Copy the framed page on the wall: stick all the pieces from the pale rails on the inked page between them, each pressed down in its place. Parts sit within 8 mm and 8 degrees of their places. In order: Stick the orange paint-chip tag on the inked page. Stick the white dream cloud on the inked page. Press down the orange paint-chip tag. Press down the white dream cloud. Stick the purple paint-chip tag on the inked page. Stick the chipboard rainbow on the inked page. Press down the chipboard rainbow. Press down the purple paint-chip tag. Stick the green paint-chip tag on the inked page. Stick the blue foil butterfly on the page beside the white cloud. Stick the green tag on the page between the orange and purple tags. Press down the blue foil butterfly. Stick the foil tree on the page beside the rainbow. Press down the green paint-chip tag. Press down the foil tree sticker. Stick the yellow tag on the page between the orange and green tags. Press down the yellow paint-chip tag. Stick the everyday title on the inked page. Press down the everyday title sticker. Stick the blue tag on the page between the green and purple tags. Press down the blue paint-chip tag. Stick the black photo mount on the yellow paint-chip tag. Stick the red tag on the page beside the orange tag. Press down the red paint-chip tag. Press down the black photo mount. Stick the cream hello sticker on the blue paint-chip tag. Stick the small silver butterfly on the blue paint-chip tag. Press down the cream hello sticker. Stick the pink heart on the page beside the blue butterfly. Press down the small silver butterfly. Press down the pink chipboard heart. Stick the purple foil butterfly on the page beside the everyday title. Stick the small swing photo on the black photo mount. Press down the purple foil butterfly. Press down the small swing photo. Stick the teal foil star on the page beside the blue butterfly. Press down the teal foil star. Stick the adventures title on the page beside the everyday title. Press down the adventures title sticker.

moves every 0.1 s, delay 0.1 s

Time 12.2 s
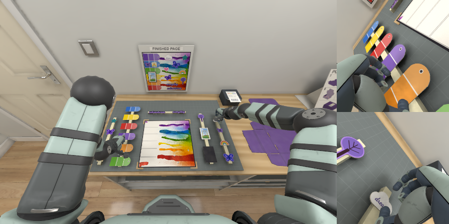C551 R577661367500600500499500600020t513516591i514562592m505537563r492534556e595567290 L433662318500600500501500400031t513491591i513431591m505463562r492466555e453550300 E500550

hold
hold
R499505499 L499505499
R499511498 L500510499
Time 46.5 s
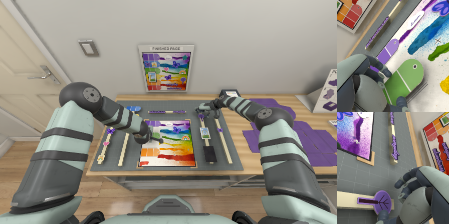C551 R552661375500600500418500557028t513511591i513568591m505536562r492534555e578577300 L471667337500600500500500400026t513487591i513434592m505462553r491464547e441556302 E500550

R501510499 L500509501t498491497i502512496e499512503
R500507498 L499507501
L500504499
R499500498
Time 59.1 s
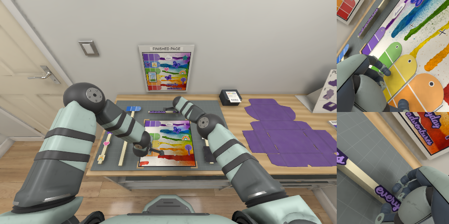C551 R512666385499600497513503599013t514521590i514558591m505536562r492534556e533588302 L472668320500600493502493400032t513491591i513430592m505463558r491465551e443557303 E500550

L500507499m500500504r500501503
Rt501504500i501495500 L500503498
Rt500504500 L500497497501500500500
Rt500501499i500498499 L500490499503500500500t500501501i500497503
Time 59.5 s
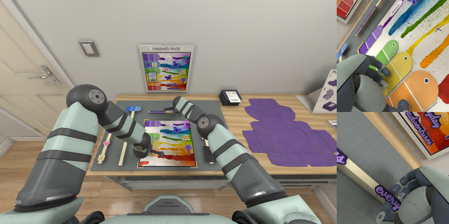C551 R512666385499600497513503599009t514523590i515554592m505536562r492534555e533588302 L472670319501600494502494400032t513491591i513431591m505463562r491466555e444558303 E500550

Rt500503498i500496498m500500498r500500499 L497485505503500500500t500504505i500494506
Rt501507497i501493497m500500497r500500497 L492484512502500501500i500496505
R501494497t501508497i502492497 L485484525i500498502
R501490496t501509497i502491496m500500497r500500498 L480485535501500500500
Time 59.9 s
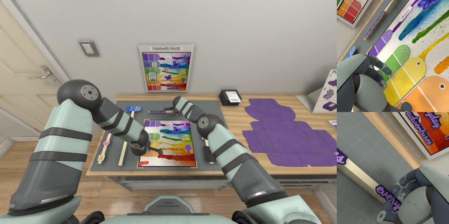C551 R512666385499600497513503599008t514524590i515553591m505536560r492534553e533588302 L469664323500600497502497400038t513495596i513425597m505463562r491466555e442554302 E500550

R500489489t501510496i502490496r500500498 L476490541502501499500e467496494
R498490479500501500500m500500497r500500498 L475496541e472504496
R496492466t501511495r500500498 L476498541502500500500e480507498
R494496454500500500500m500500497r500500498 L477499541
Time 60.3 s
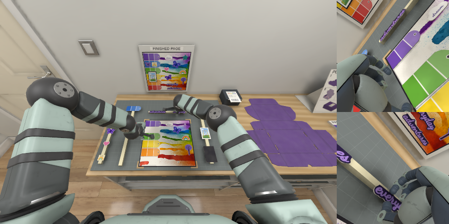C551 R511661379500600498514502599007t514524591i516552592m506536557r492534551e540579304 L459660341500600499501499400038t513495596i513426596m505463562r491466555e430550299 E500550

R494498448 L476500541
R493499448i500490494m500500498r500501498 L476499541502500500500
R492500447500500500500 L475499542
R492500447 L475499542502500500500
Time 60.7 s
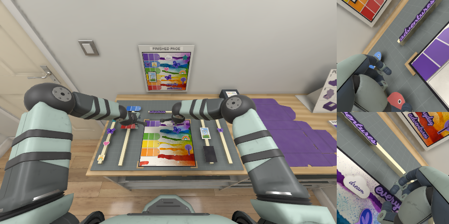C551 R508661357499600498514502599007t514524591i515552592m506536554r492535548e549569305 L448660360500600501501501400038t513495596i513426596m505463562r491466555e424554299 E500550

R493500448m500501499r500501499 L475500542
R494500447 L475500542502500500500
R493500448500500499500 L475499542
R492500448 L476499541502500500500
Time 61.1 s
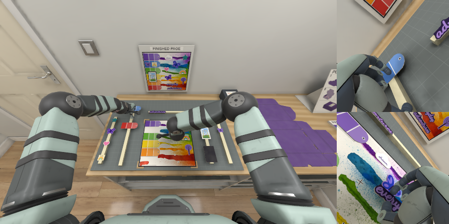C551 R505661335500600499513501599008t515524591i515552592m506537553r492536547e549566305 L437661379500600503501503400038t513495596i513426596m505463562r491466555e424563301 E500550

R493504449500500500500e467496496 L480499533
R494508449e456495492 L486498523502500500500
R496509460501500500500e460498491 L493497511
R497508472e470504492
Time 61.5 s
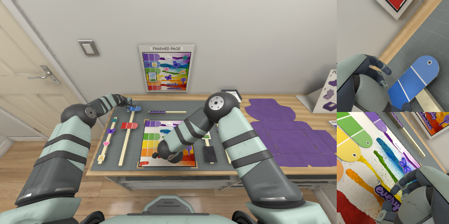C551 R502664313500600499513501599008t515524591i515552592m506537553r492536547e535564303 L429661392501600504501504400038t513495596i513426596m505463562r491466555e428577303 E500550

R499505485e488505497 L501498499
hold
hold
hold
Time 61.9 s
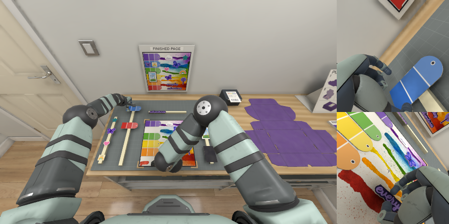C551 R502665308500600500513500599008t515524591i515552592m506537553r492536547e527566301 L429661393501600505501505400038t513495596i513426596m505463562r491466555e428578303 E500550

hold
hold
hold
R501500500 L502497497
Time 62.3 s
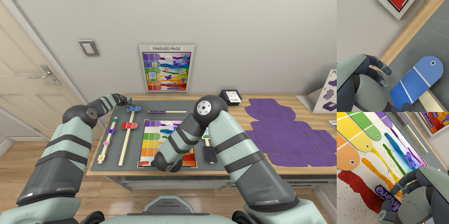C551 R502665308500600500513500599008t515524591i515552592m506537553r492536547e527565301 L429661393501600505501505400038t513495596i513426596m505463562r491466555e428578303 E500550

hold
hold
hold
R501505498500499500500
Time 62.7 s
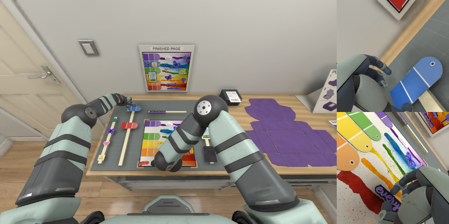C551 R502665309500600500513500599008t515524591i515552592m506537553r492536547e527566301 L429660393501600505501505400038t513495596i513426596m505463562r491466555e428577303 E500550

R501509498500497500500
R501510498
R501508498t500508497i501492496
R501504499t500503499i500497499
